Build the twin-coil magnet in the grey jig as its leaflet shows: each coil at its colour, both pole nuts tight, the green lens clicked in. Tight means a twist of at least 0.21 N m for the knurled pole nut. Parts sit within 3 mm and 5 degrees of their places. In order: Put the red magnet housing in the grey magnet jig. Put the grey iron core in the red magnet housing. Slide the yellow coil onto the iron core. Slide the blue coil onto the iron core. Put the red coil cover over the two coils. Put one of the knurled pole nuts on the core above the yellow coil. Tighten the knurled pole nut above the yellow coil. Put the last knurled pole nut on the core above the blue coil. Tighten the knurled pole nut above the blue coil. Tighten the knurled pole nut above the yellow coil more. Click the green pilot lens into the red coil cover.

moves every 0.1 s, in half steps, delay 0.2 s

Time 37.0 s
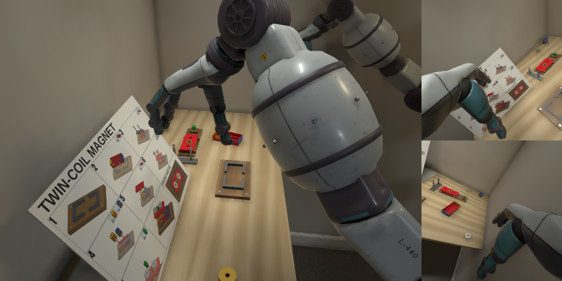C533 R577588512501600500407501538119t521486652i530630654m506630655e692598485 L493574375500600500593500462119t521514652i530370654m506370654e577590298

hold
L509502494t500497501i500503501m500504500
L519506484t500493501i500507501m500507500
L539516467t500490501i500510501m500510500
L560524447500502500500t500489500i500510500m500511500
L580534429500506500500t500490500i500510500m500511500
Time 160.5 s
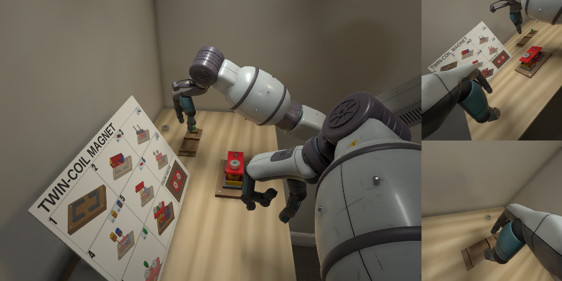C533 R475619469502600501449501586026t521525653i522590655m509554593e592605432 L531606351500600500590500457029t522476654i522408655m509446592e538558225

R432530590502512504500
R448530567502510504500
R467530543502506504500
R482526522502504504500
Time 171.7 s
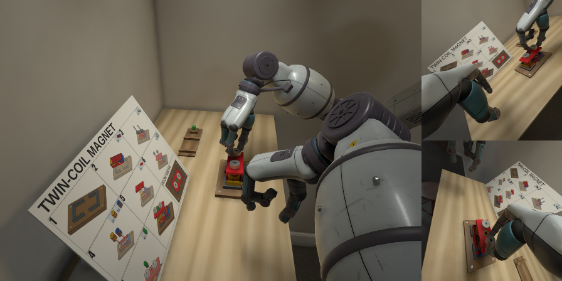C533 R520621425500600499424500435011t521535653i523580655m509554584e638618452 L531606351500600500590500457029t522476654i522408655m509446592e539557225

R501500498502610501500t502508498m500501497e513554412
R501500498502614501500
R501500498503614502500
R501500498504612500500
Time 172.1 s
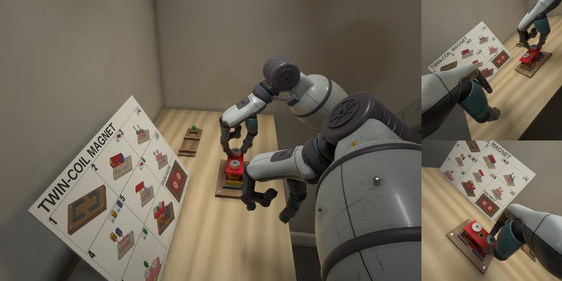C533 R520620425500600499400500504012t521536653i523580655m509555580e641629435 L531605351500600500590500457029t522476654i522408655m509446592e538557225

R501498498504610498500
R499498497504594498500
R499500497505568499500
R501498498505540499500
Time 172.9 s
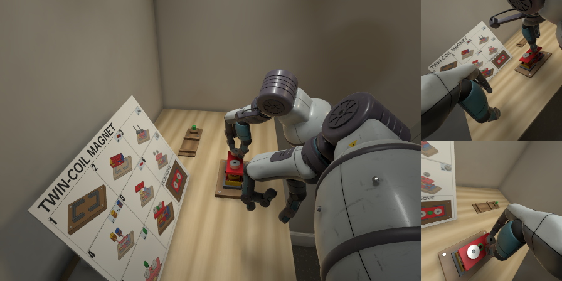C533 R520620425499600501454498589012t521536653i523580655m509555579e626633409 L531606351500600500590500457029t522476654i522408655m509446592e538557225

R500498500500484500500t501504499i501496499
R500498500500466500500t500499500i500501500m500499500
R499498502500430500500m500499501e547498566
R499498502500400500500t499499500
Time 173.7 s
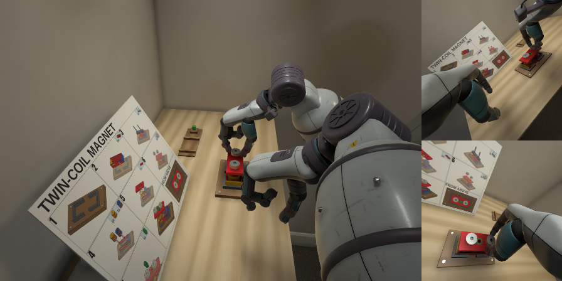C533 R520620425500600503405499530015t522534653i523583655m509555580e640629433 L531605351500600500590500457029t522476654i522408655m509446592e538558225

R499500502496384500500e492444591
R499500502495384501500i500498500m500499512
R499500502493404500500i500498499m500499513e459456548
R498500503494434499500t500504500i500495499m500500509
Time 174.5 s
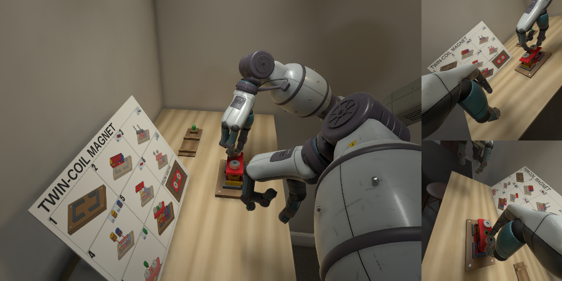C533 R520621425500600500441500419013t521535653i523581654m509554589e633614456 L531606351500600500590500457029t522476654i522408655m509446592e538558225

R503500499500570500500t502507499m500500496e539534470
R503500499500588500500m500500496
R501500498502602501500m500500496e530552431
R501498498502610501500
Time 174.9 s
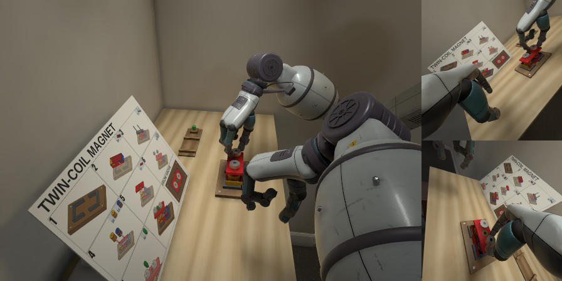C533 R520621425500600499414500449012t520535653i523581654m509554584e640620451 L531606351500600500590500457029t522476654i522408655m509446592e538558225

R501500498502614501500m500501497e492552397
R501500498503614502500
R501498498504612500500
R499500497504608498500
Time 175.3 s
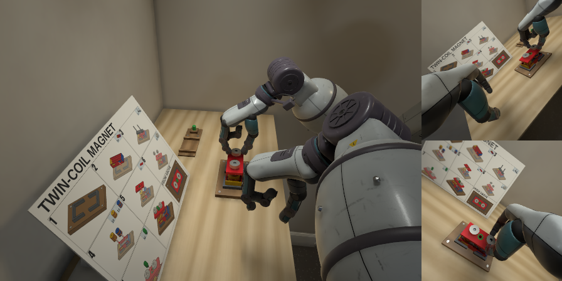C533 R520621425499600499403500525012t521535653i523581654m509555580e639630430 L531605351500600500590500457029t522476654i522408655m509446592e538557225

R499498497504592498500
R500500496505568499500
Rt501504499i500497499
R499500497504494498500t501500500i500501500
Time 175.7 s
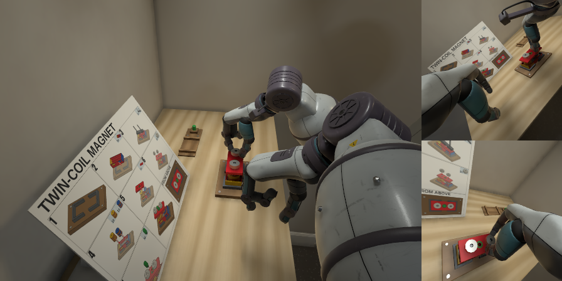C533 R520620425499600500443499582012t521535653i523580654m509555579e628633412 L531606351500600500590500457029t522476654i522408655m509446592e538558225

R499498502501450498500t501499500e532496552
R499498502501410498500
R501498503500388500500t500499500i500500499
R501498503497384501500i500501500
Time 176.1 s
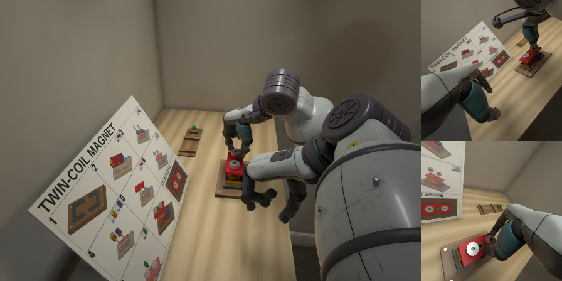C533 R520620425500600502431499572015t521534653i523582654m509555579e633632421 L531606351500600500590500457029t522476654i522408655m509446592e539557225

R501500503496384502500
R500500500495386501500
R500500500496386500500t500499500m500500502e500446596
R499500502496382500500
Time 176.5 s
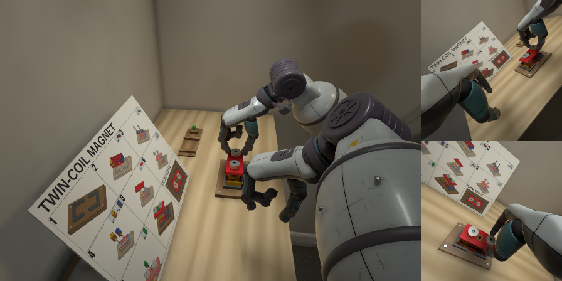C533 R520621425500600503400500497015t521533653i523583654m509555579e642624444 L531606351500600500590500457029t522476654i522408655m509446592e539557225

R497500501493394500500t500502500m499499513e460448558
R498498503493422500500t500502500
R497498501496454500500t500505499i500497499m500500507
R500498500498486499500t501508499i501493499m500500497
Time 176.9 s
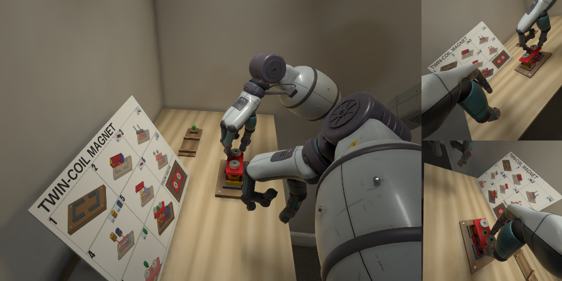C533 R520621425499600501431500428015t521534653i523583654m509554587e635613457 L531605351500600500590500457029t522476654i522408655m509446592e539557225

R500498500498514499500i501493499
R503500499498538499500t501507498m500500496
R501500498500560500500t501508498i501493498m500500496e534532474
R501500498500580500500m500500496
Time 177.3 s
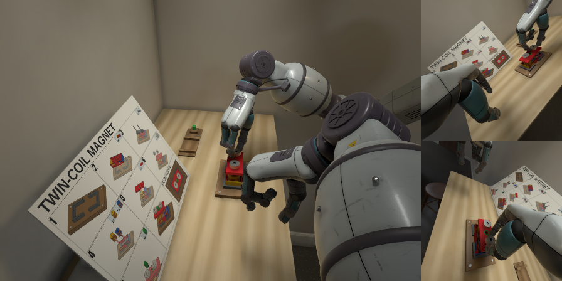C533 R520621425500600499434499425011t521536653i523581654m508554587e636614457 L531606351500600500590500457029t522476654i522408655m509446592e539557225

R501500498500596500500m500500496e533550441
R501500498502608501500m500500496
R501500498503614502500e500554404
R501500498503614502500i500493499m500501497
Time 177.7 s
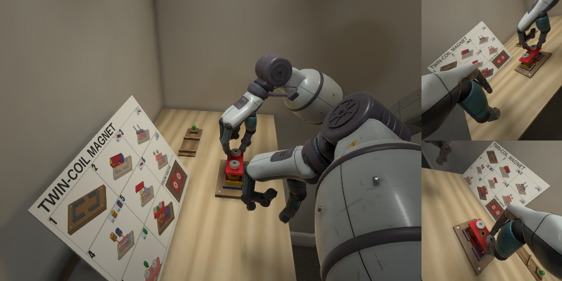C533 R520621425500600499403500476011t521536653i524581654m509554583e642624445 L531605351500600500590500457029t522476654i522408655m509446592e538558225

R501500498503612499500
R501500498503610499500
R501500498505602499500
R501500498505580499500
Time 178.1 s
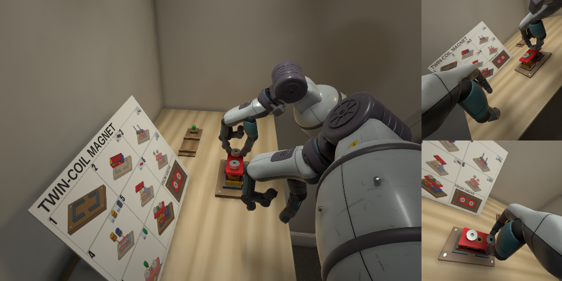C533 R520620425499600499416500554011t521536653i523581654m509555579e635632423 L531606351500600500590500457029t522476654i522408655m509446592e538558225

R498500499504552498500
R500500500504526498500
hold
hold
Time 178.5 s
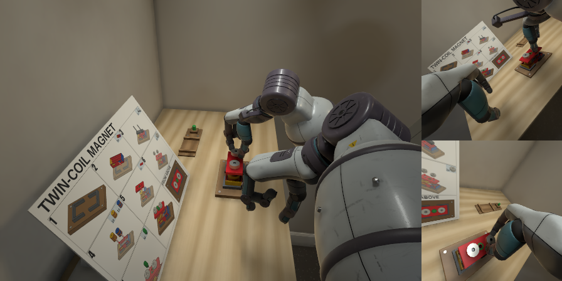C533 R520620425499600501453499588011t521536653i523581654m509555579e627633412 L531606351500600500590500457029t522476654i522408655m509446592e538558225

R500500500501484498500i501494499
R499498502501464498500t501503499i500497499
R499498502500430500500t499500500i500499500e547494568
R499498502498400499500t499499500i500501500
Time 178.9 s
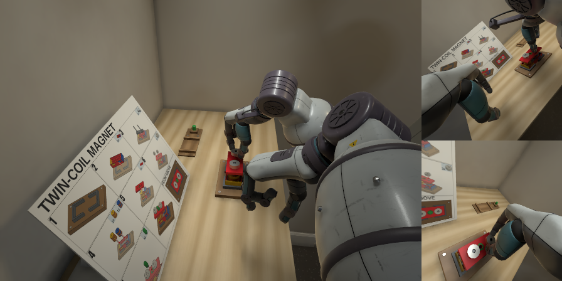C533 R520620425500600502447498585011t521536653i523581654m509555579e629633415 L531606351500600500590500457029t522476654i522408655m509446592e538558225

R501498503497386501500t499499500
R501498503496384502500t500499500i500501500
R500500500496384502500t500499500
R500500500496384500500
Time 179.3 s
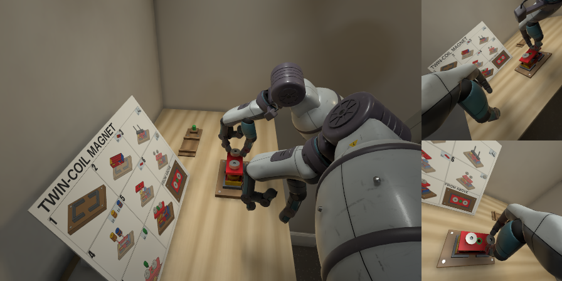C533 R520620425500600503405499530014t521535653i523583655m509555579e640628436 L531605351500600500590500457029t522476654i522408655m509446592e539558225

R499500502496384500500i500500499e491444588
R499498502493384500500i500501500m500499510
R499500502493404500500t500502500i500498500m500499514
R499498502496434500500t501505499i501494499m500500509e462468524
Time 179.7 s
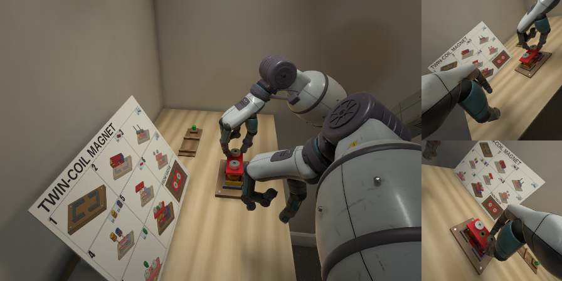C533 R520621425500600502414501449015t521534653i523584654m509555579e639616455 L531606351500600500590500457029t522476654i522408655m509446592e538558225

R500498500496468500500t501508498i501491498m500501498
R501498498496496500500t501507498i501491498m500500496
R501498498498524499500m500500496
R501498498500546500500m500500496
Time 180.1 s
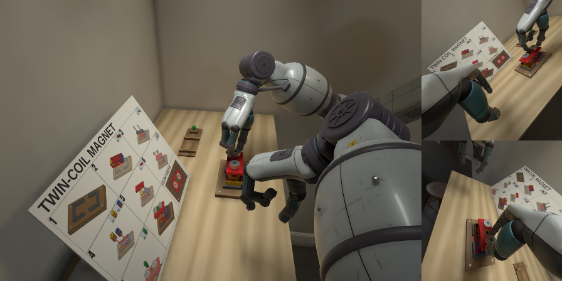C533 R520621425499600500441499420012t522536652i523582654m509555588e634612458 L531606351500600500590500457029t522476654i522408655m509446592e539557225

R501498498500570500500t501507499
R503498499500588500500m500500496e538544453
R503500499502602501500
R500500500502610501500m500500496e511556416
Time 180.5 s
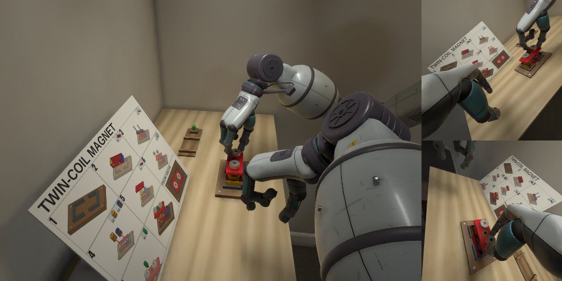C533 R520621425500600499414500448011t521536652i523581654m509555583e641618453 L531606351500600500590500457029t522476654i522408655m509446592e539557225

R500498500502614501500
R501498498503616502500
R501500498504614500500t502508498m500501499
R501500498505608499500
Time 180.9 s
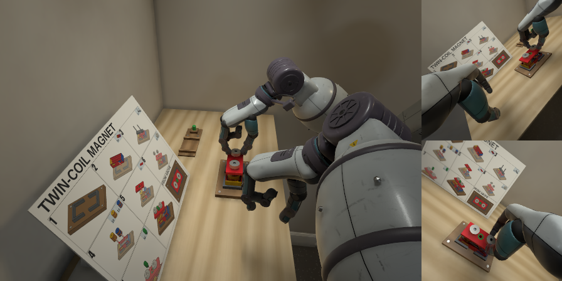C533 R520621425500600499403500525011t521536653i523581654m509555579e640629433 L531606351500600500590500457029t522476654i522408655m509446592e538557225

R501498498504592498500
R499498497504570498500
R500498500504532498500t501503499i501497499
R500498500504492498500t500499500i500499500
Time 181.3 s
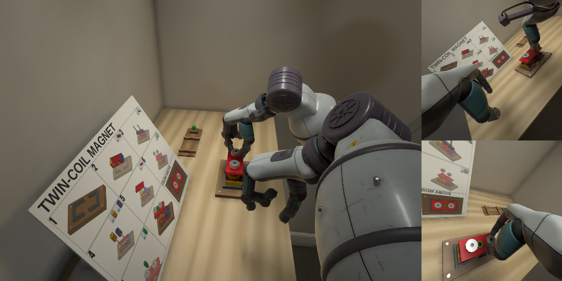C533 R520620425499600500443500582011t521536653i523581654m509556578e628632415 L531606351500600500590500457029t522476654i522408655m509446592e538557225

R501498503503450499500i500501500
R501498503502410501500t500499500e559490587
R501500503500388500500i500501500
R501498503497384501500
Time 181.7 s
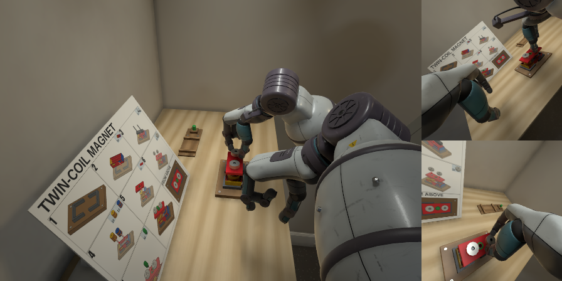C533 R520620425500600502431499572014t521534653i523583654m509556578e634631423 L531606351500600500590500457029t522476654i522408655m509446592e538558225

R499498502496386502500
R499500502495386501500
R500500500496384500500
R499498502495382501500i500499500e477440577
